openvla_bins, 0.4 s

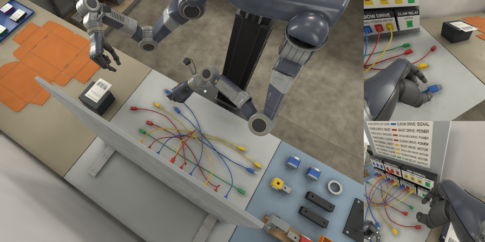R -266 -223 948, 55 59 59, -32 80 -50, 11, tips 15 28 124, 15 66 126, 7 44 74, -10 40 66, -21 39 60. L -53 -142 1166, -44 -4 90, 64 -72 28, 12, tips 15 -28 125, 15 -66 125, 7 -43 74, -10 -40 66, -21 -39 60. Base. Camera 1056, -3 -38 -92

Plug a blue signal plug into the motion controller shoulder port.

128 128 128 128 128 128 29 128 128 128 128 128 128 128 128 128 128 128 128 128 128 128 123 129 142 128 128 128 31 128 128 128 128 128 128 128 128 128 128 128 128 128 128 128 128 128 128
